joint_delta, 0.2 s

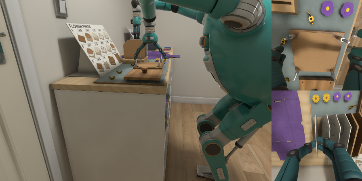R joints 132 76 -95 81 109 -92 -59, 578 -314 964, 0 -1 -100, 0 100 -1, 0, tips 0 -9 145, 12 7 147, -12 7 147. L joints 136 32 -97 94 -70 73 -94, 447 -57 859, -1 3 -100, -100 -1 1, 126, tips 0 90 136, 12 -90 137, -12 -90 137. Torso joints 367. Base. Camera 294 923 1016, 23 -91 -34, -97 -23 -4

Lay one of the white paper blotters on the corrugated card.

R502499501498500497500500t500504499i500496499m500496499 L523568536559524472503500t500501499i500500500m500500500 B500500500
